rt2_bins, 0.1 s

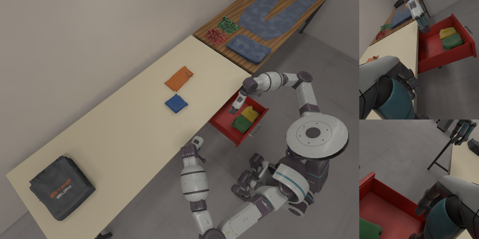R 578 -173 868, 0 -9 -100, 1 100 -9, 40, tips 21 28 153, 30 88 155, 6 88 155. L 600 308 935, -1 0 -100, -30 96 0, 44, tips 21 -26 153, 30 -90 154, 6 -90 154. Base. Camera 460 680 2178, 27 -33 -90, -74 -67 2

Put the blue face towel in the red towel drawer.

0 128 128 128 128 128 128 169 128 128 128 128 128 128 128 128 128 128 128 128 128 128 128 160 128 128 128 128 128 128 128 128 128 130 140 128
